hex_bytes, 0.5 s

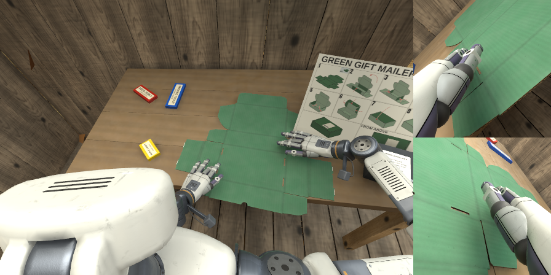R 279 733 431, -23 96 17, -78 -29 56, 15, tips 55 104 74, 27 143 98, 2 125 124, -18 148 95, -40 123 85. L -73 731 317, 11 97 23, -42 25 -87, 17, tips 55 -104 74, 27 -143 97, 8 -129 122, -17 -144 99, -40 -123 85. Base. Camera 1533, -8 80 60, 100 10 0

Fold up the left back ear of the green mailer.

864B0481F77E788C5EB278008008008008008008219816E48008008008008008008007FE7F9800800800B218008008008008008007CC6DE70A8037F27E2800800800800800800
